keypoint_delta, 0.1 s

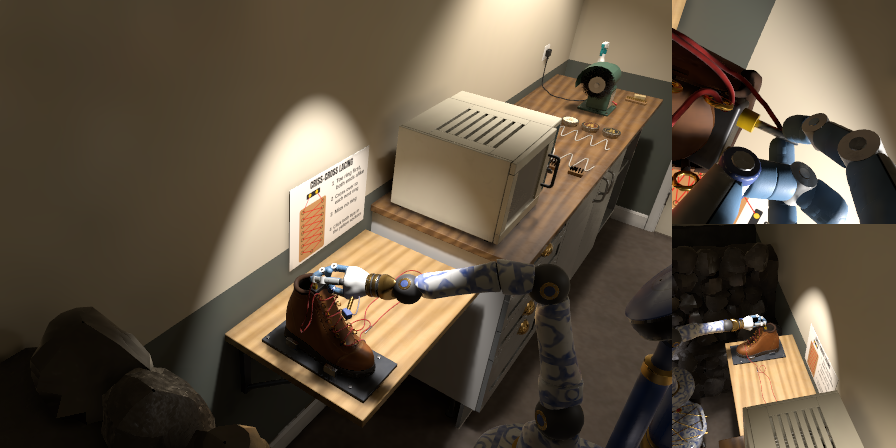R -4 975 1234, -90 22 38, -16 -97 18, 15, tips 0 27 100, 8 3 147, -9 4 147. Base. Camera 2038, 3 54 84, 100 -5 0

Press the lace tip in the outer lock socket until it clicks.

R502503500495482502501510498t500500500i490499495m510497496
